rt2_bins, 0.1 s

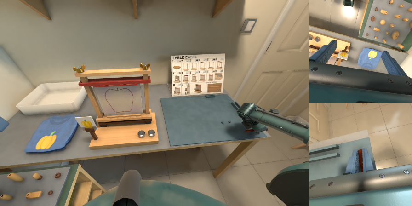R 395 -630 46, -5 -69 -72, -100 7 0, 11. L 290 300 401, 0 0 -100, 0 100 0, 110. Base. Camera 112 -14 567, 74 -13 -66, -17 -99 0

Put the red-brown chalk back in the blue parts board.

0 128 128 125 128 128 127 238 128 128 128 128 128 128 0 128 128 128
